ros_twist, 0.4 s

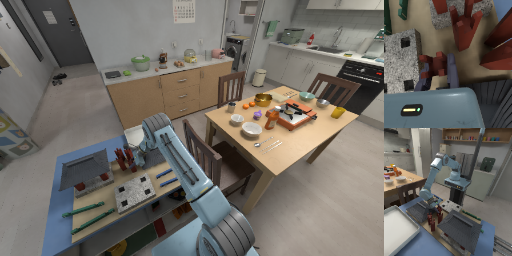R 658 198 83, 2 80 -59, 100 -3 0, 27. Base. Camera 13 141 809, 66 -39 -65, -51 -86 0

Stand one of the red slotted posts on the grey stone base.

twist: {linear: {x: -0.060, y: 0.029, z: 0.065}, angular: {x: 0.00, y: 0.00, z: 0.00}}
gripper: {position: 0.001}
cmd_vel: {linear: {x: 0.000, y: 0.000}, angular: {z: 0.000}}
